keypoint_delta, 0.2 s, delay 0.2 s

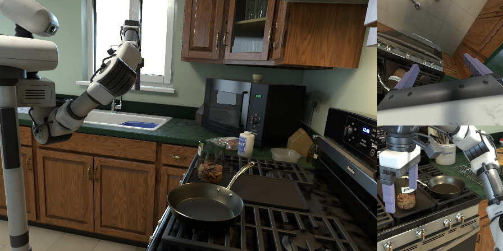R -230 82 1088, 2 100 5, -48 -3 88, 110. Camera 417, 2 21 98, 100 -7 0

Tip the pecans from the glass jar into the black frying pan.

R509513461481511518548481541
